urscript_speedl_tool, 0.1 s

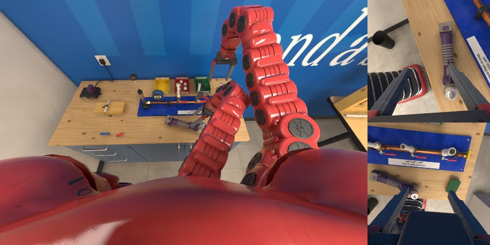R 191 465 536, 0 100 0, 100 0 3, 80. L 58 606 363, -53 85 -2, 24 17 96, 80. Camera 1682, 0 87 49, 100 0 0

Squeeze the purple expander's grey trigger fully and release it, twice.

halt
